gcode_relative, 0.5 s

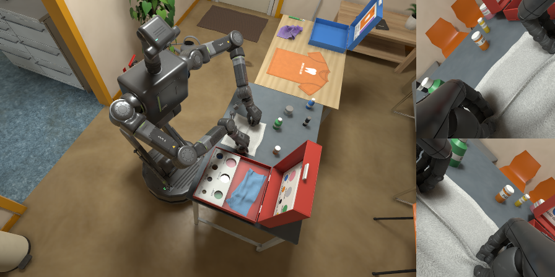R 418 202 777, 1 1 -100, 90 44 1, 7, tips 15 28 124, 21 49 125, 4 52 126, -12 47 122, -28 90 109. L 381 373 777, 2 0 -100, -100 4 -2, 4, tips 15 -37 125, 21 -58 125, 4 -52 126, -13 -50 121, -28 -52 110. Base. Camera 657 -475 1949, -30 43 -85, 78 62 3

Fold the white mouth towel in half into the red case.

T1 G91 G1 X0.1 Y0.8 Z6.7 A0.0 B0.0 C0.0 S0.6
T2 G91 G1 X0.7 Y0.2 Z6.8 A0.0 B0.0 C0.0 S0.0
T2 M100 (ring) 0.0 1.1 0.0
T2 M100 (little) 1.0 1.1 0.0
